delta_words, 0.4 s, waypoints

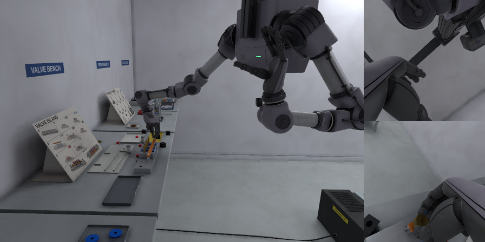R -156 447 1457, 0 100 -1, 57 -1 -82, 18, tips 15 29 124, 22 62 125, 5 62 125, -12 43 55, -28 40 51. L 195 -28 751, -78 -62 -4, -62 78 -4, 96, tips 15 12 123, 26 -105 124, 5 -106 125, -16 -106 122, -40 -102 103. Base. Camera 545, 0 24 97, 100 -1 0

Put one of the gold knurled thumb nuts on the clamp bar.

R down 8 tipaway 0 close 15t501519494i499492497m500489495r500500500l500499501 L right 0t500500500i500500500m500500500 B500500500
